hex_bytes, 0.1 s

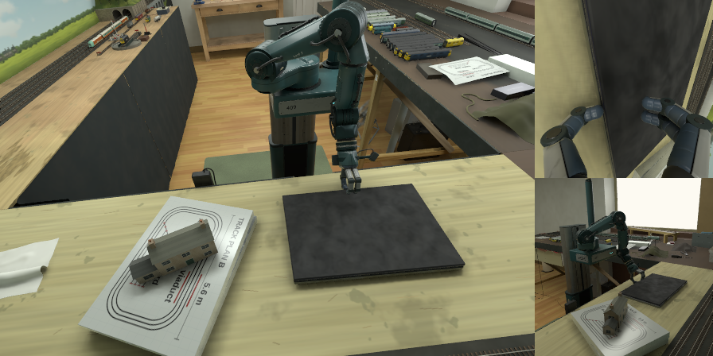R 204 579 526, 4 79 -61, 5 -61 -79, 43, tips 0 -31 109, 10 27 109, -10 26 109. Camera 609, -5 69 72, 100 7 0

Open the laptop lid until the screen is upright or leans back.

80283B7C77DC7F47F7B4F8008107F9800800800800800800
